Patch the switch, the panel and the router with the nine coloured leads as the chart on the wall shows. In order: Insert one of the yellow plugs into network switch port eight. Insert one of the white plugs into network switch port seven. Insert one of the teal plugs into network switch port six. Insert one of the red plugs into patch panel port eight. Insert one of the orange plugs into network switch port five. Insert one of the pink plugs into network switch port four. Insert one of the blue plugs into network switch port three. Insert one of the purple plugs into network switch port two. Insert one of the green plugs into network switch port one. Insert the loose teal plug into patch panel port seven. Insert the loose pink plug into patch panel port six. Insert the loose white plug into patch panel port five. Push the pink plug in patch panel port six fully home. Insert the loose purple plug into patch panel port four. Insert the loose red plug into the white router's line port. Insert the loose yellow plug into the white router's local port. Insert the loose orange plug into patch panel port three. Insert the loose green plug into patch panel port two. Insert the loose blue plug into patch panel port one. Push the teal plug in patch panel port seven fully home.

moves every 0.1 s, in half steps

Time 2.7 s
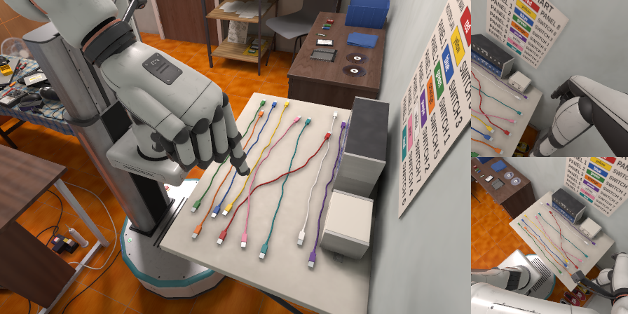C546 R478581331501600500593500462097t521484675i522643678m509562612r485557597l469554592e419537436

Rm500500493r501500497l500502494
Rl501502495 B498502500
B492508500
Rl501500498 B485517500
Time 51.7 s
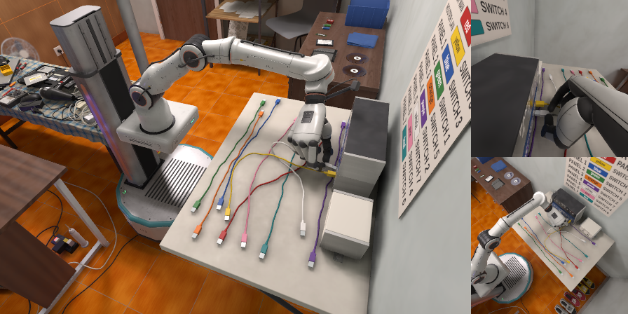C546 R558665395533589469438496422000t524552655i526581657m509564588r485561579l469560572e458610482

hold
R494496501496498495500
R492494502493496494500
R495494503496496495500t501507497
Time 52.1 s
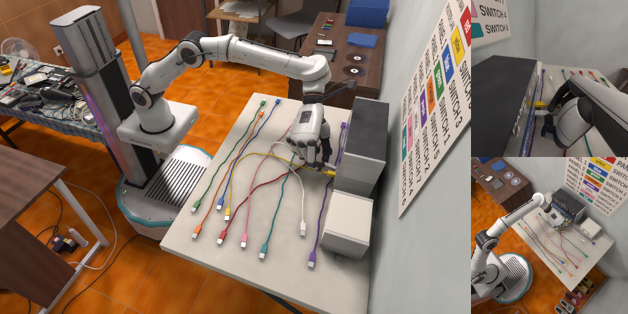C546 R557664395535588467439495421000t524552655i526581657m509564588r485561579l469560572e455607483

R500498500t501509496i502492496
Rt501507497i501494497
hold
hold
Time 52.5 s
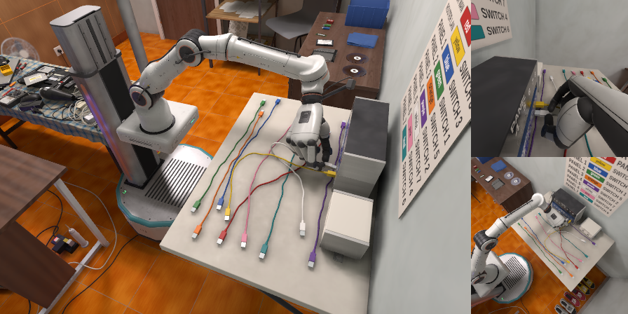C546 R557664394536587467439495421000t524552655i526581657m509564588r485561579l469560572e455606483

hold
hold
R501498502
R503498501
R502498499
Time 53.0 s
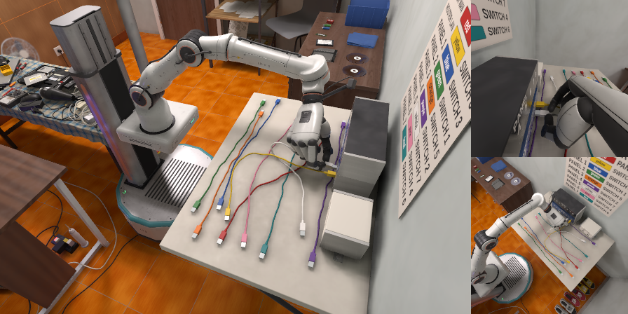C546 R558664395536587467439495421000t524552655i526581657m509564588r485561579l469560572e455607483

R502498499
hold
R500498500
R499498498
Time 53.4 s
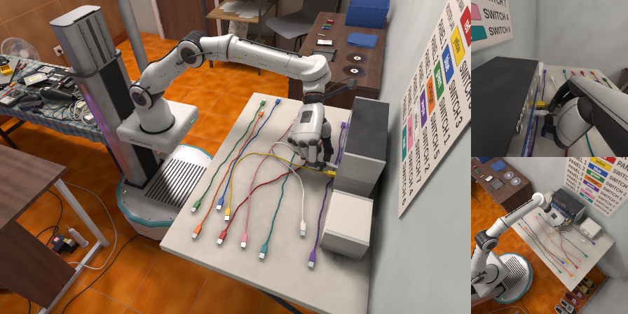C546 R558664394536587467439495421000t524552655i526581657m509564588r485561579l469560572e456608483

R499498498
R500498500
R500498500
R500498500
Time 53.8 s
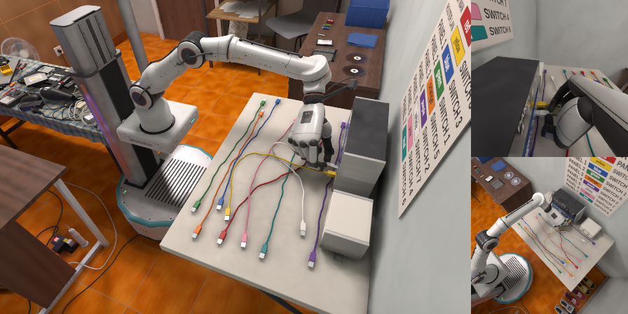C546 R559664394536587467439495421000t524552655i526581657m509564588r485561579l469560572e456608482

hold
hold
hold
R502500499498500496500
R504500498497500495500
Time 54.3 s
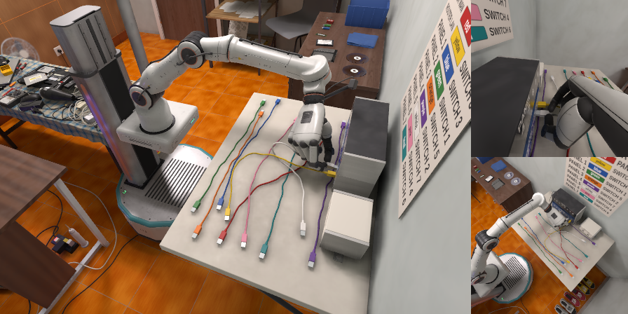C546 R559664394537587466439495421000t524552655i526581657m509564588r485561579l469560572e456608483

R505500497497500495500
R505500497t501508496i501492496
R505500497t502509496i502491496
R505500497t502511495i502489495
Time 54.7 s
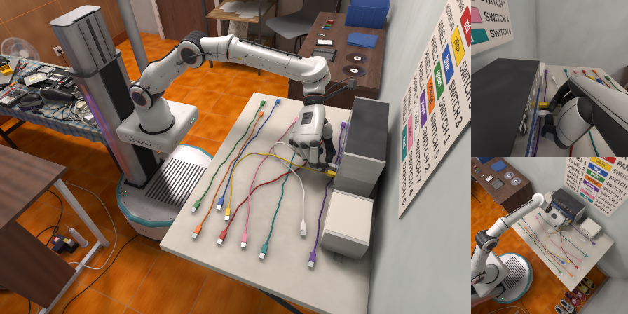C546 R560664394539585465439496421000t524553654i526582657m509564588r485561579l469560572e456608483

Rt502512495i502488494
Rt502513494i503487493
Rt502514494i503486493
hold
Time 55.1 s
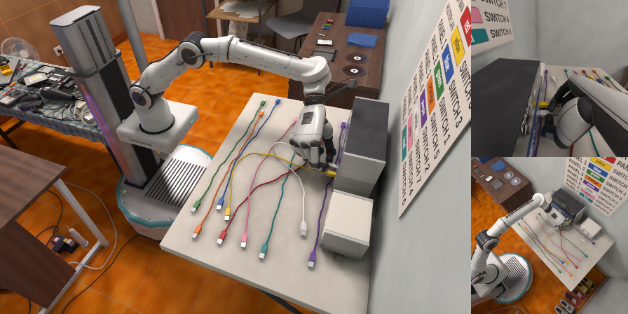C546 R560664394539585465439496421000t524553655i526582657m509564588r485561579l469560572e456608482

hold
hold
R500498500m500500501
R498498501t501509495i501490494m500499504r500499502l501499502
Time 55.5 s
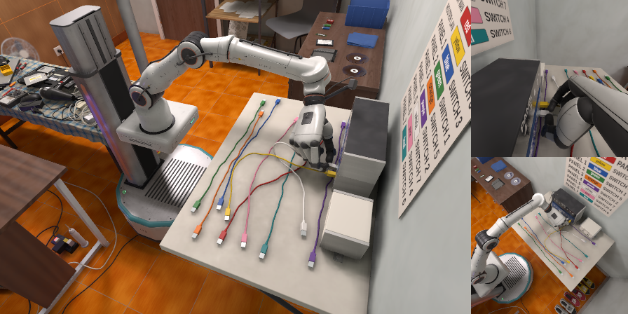C546 R560664394539585465439496421000t524553655i526582657m509564589r485561579l469560572e456608483

R494500501500498500500t501501498i500498498m500497510r500498505l501497507
R487504500500496500500t500496500i499503500m500499509r501496511l502495509
R482504500500494500500t500495500i499504500m499499511r500498507l501497510
R482502500500494500500t500494501i499505501l501499507
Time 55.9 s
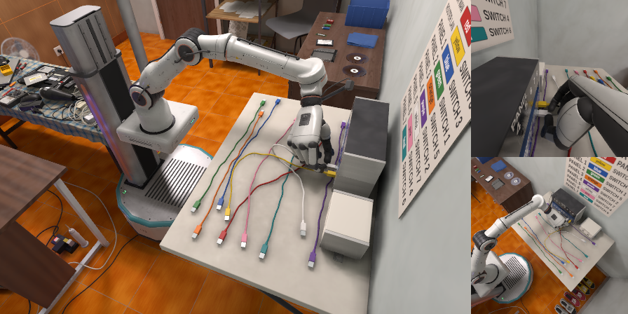C546 R559665394540585466441496419001t524550654i525583656m509562599r486558589l470555581e454605483

Rt500497500m500499505r500500503l500501506
R494500501i500502500m500501503l500500505
Rt500501500m500501502r500500503
Rr500500503l501500501
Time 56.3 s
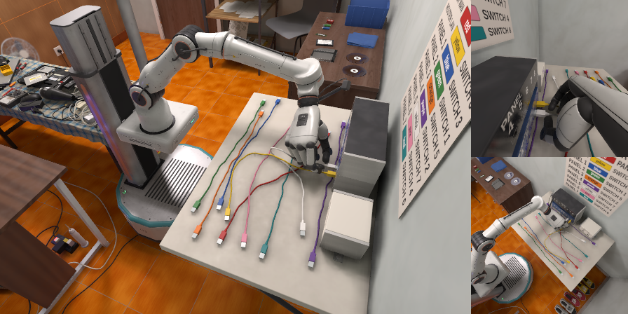C546 R558665394540585467442496418005t524548654i525586656m509562605r486558592l469555588e452603483

Rr500499502
Rt500503500i500498500l501501498
R497502499t500505500i500496500l500500497
hold
R498502501t500503500i500496500
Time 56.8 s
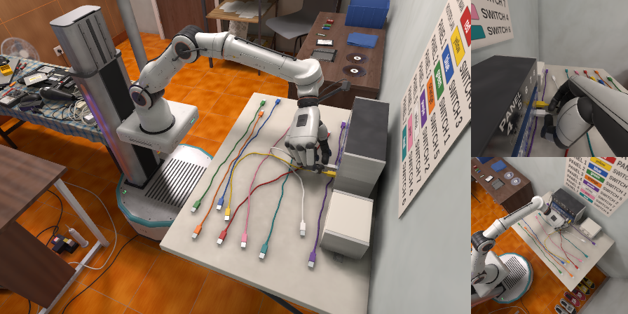C546 R557666394540585467442496419000t524552655i526583656m509562605r486557594l470555585e452603483

Rt500498500i500496501
R502498499502498499500i500496501
R505496496i501495500
R506494495i501494499
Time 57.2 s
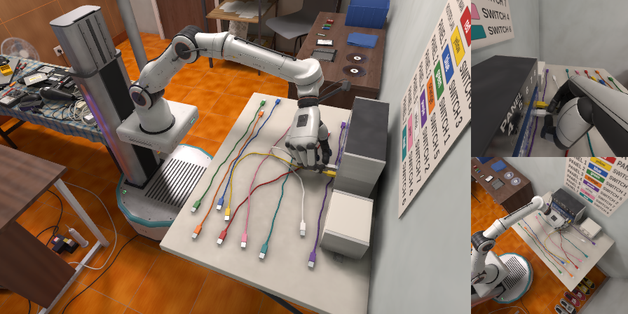C546 R558666393541586468443496418000t524550655i526580657m509562605r486557594l470555585e452604483

R509496496i501494499
R509496496i500498500
R512496497t501507498i501494497m500500499r500501498l500500498
R515498495t502514494i502488493m500500495r500500496l501500496
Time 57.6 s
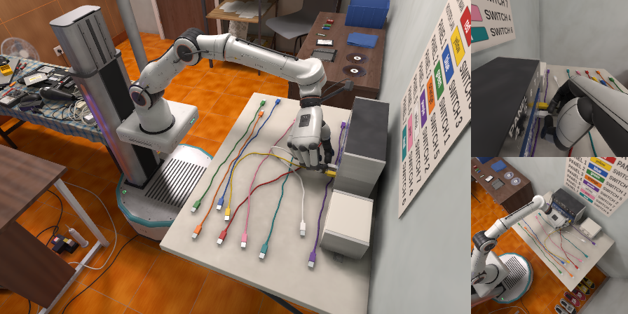C546 R559665392541586468442497418000t524550655i526578658m509562605r486557593l470555584e454606482

R515500495t503518492i504483490r500500496l501501496
R514502496m500500495r500500496l501501496
Rm500500496r500500496l501501496
Rm500500496r500500496
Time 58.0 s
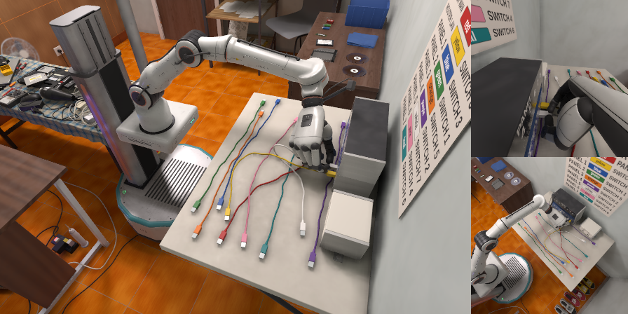C546 R561665392541585467442496418000t524551655i526578657m509562599r486557588l470556579e455607482

Rm500500496r500501496l501501497
Rm500500496r500501496l500501497
Rm500500496r500501496l500501497
Rm500500496r499501496l500501497
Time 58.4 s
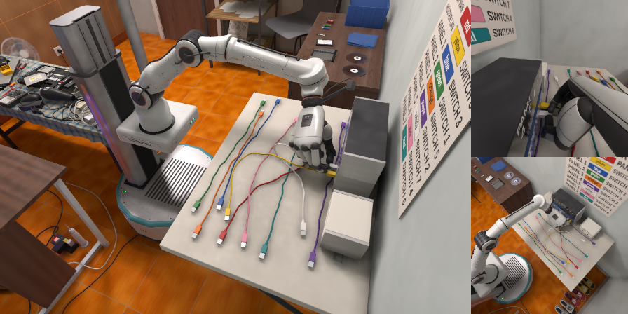C546 R561665392541585467442496419000t524551655i526578657m509562594r486558583l470557575e455607482

Rm500501496
hold
Rm500502498r500502499l500501499
hold
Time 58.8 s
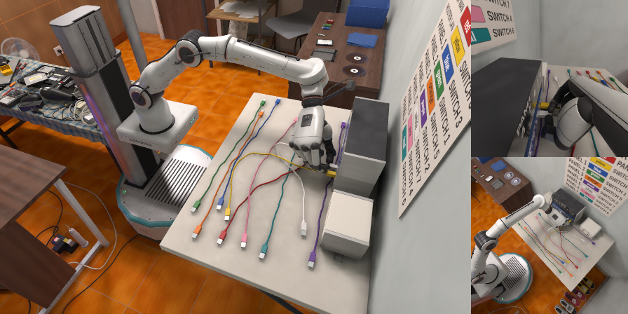C546 R561665392541585467442496419000t524551655i526578657m509563590r486559581l469558573e455607482

hold
Rr499502499
hold
hold
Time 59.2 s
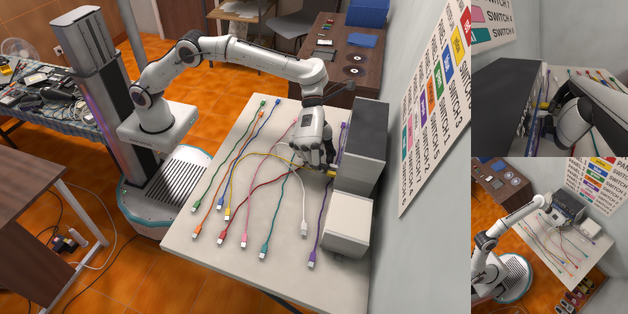C546 R561665392541585467442496419000t524551655i526578657m509564589r486561580l469559572e455607482

R503502496t502516493i503484491m500499501
R499502498t502509496i502493495m500501504r500500504l500500503
R495500503t501499499i500504498m500496509r501495507l502496506
R492498506t500495500i499509499m499498514r500496512l501497511
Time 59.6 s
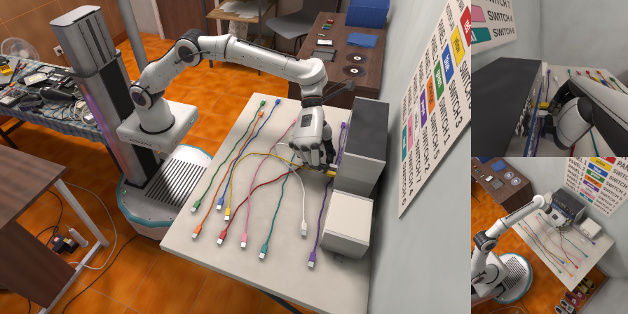C546 R560665393541585468443496418000t525551655i526579656m509564593r486560583l469558575e454606482

R490490507t500494500i499510500r500498509
R487480510i499507501r500500506l500500505
R484468512t500498500m500501503r500500503l500500502
R482452513i500499500m500500502
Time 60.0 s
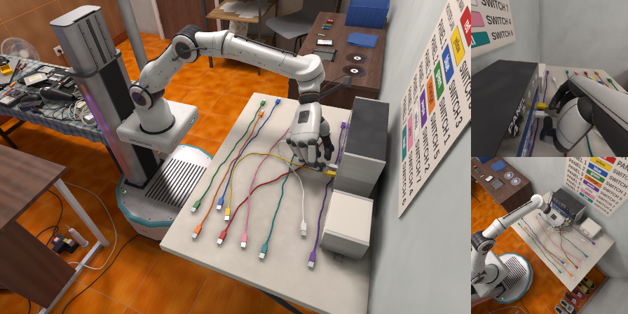C546 R558661395541585468443496418009t524545655i525588657m509562604r486557593l470556584e452603484

R473434517500498500500i500499500
R464426526500494500500t500501500
R463440540501476502500
R470462554503460501500
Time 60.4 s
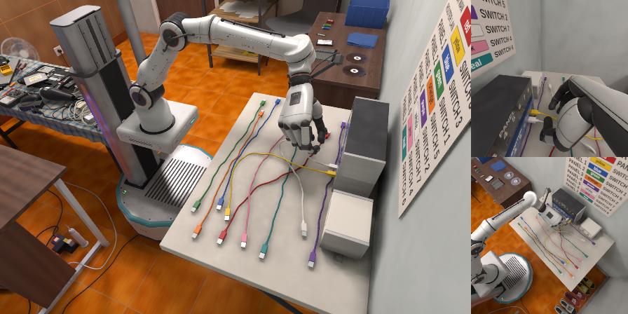C546 R552648401543585471450496413008t524546655i525588657m509562605r486557594l469556584e441592489

R475480563503450501500
R479490568503444501500
R485498567502440499500
R490500567504440498500
